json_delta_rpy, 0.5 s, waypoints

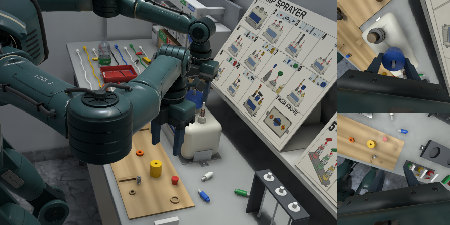R 395 -273 186, -1 -1 -100, 53 -85 0, 52. L 578 -26 161, 0 1 -100, 69 -72 -1, 57. Base. Camera 119 -933 689, 33 80 -50, 94 -35 7

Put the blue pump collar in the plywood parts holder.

{"right": {"position": {"x": 0.5, "y": -0.2, "z": -0.7}, "rotation": {"roll": -0.1, "pitch": -0.2, "yaw": 0.0}}, "left": {"position": {"x": -0.2, "y": -0.4, "z": -0.2}, "rotation": {"roll": -0.3, "pitch": -0.4, "yaw": 63.6}, "grip": 0.44}}
